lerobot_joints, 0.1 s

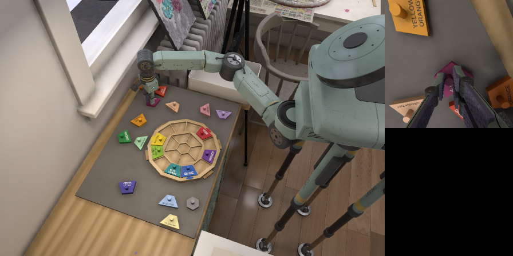R joints 53 96 -86 69 -86 96 -29, 821 -198 45, 0 0 -100, 71 -70 0, 13. Torso joints 590. Base. Camera 492 725 1172, 8 -57 -82, -99 -16 2
{"j1.pos": 53.3, "j2.pos": 96.2, "j3.pos": -85.9, "j4.pos": 69.3, "j5.pos": -85.6, "j6.pos": 96.1, "j7.pos": -28.8, "grip.pos": 11, "t1.pos": 590.0, "forward.pos": 0.0, "left.pos": 0.0, "turn_left.pos": 0.0}

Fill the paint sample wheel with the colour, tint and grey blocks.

{"j1.pos": 53.3, "j2.pos": 97.7, "j3.pos": -84.9, "j4.pos": 69.3, "j5.pos": -84.6, "j6.pos": 97.4, "j7.pos": -28.1, "grip.pos": 0, "t1.pos": 590.1, "forward.pos": -0.2, "left.pos": 0.0, "turn_left.pos": 0.0}
